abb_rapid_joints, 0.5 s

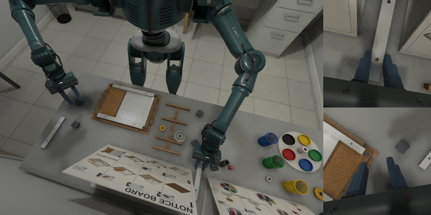R joints 80 84 -97 120 -101 51 2, 417 -328 153, 35 24 -91, 57 -82 0, 34. L joints 70 36 -99 59 -105 39 22, 638 276 16, 44 -8 -89, -19 -98 0, 21. Torso joints 435. Base. Camera 732 98 775, -45 -3 -89, -9 100 1
T_ROB_R: MoveAbsJ [80.0,84.0,-97.1,119.6,-100.7,50.8,2.3], vmax, fine, tool0;
T_ROB_R: g_MoveTo 33.8;
T_ROB_L: MoveAbsJ [69.8,35.6,-99.0,59.4,-105.3,38.6,22.3], vmax, fine, tool0;
T_ROB_L: g_MoveTo 21.3;
Set_torso [434.8];
Set_base [0.0,0.0,0.0];

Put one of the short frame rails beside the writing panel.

T_ROB_L: MoveAbsJ [74.1,39.0,-98.3,66.0,-105.9,43.4,24.4], vmax, fine, tool0;
T_ROB_L: g_MoveTo 0.0;
Set_base [-0.1,0.2,0.0];
